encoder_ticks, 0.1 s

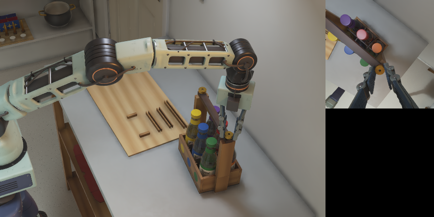R joints 26 55 17 44 -14 82 -64, 660 -216 275, 1 1 -100, 77 -64 1, 25. Torso joints 435. Base. Camera 35 -1055 1309, 32 66 -68, 91 -41 3
2339,2675,2243,2548,1892,2979,1319,25,435,0,0,2048

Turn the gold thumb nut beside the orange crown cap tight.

2322,2675,2192,2542,1938,2981,1600,0,435,0,0,2048
